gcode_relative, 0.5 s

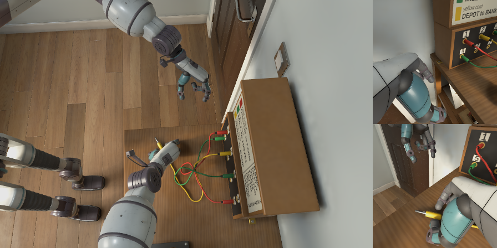R 562 112 -1, -25 42 -87, 86 51 0, 14, tips 25 34 133, 26 82 135, 9 54 93. L 683 310 73, -4 -46 -89, -100 7 0, 47, tips 22 -12 153, 21 -104 154, 9 -54 93. Base. Camera 649 -205 1078, 1 37 -93, 100 3 2

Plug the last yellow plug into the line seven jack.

T1 G91 G1 X-0.3 Y0.2 Z1.2 A0.0 B0.0 C0.0 S4.8
T1 M100 (thumb) 0.3 4.9 0.2
T1 M100 (index) 0.8 -8.5 -0.1
T2 G91 G1 X0.0 Y0.0 Z0.0 A0.0 B0.0 C0.0 S46.6
